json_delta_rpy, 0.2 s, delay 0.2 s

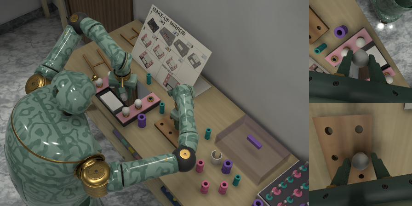R 604 -102 40, 0 0 -100, 96 26 0, 46. L 423 72 181, 0 0 -100, -71 70 0, 34. Base. Camera -25 -841 1438, 34 51 -79, 84 -55 0

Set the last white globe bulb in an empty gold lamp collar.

{"right": {"grip": 0.28}, "left": {"grip": 0.28}}
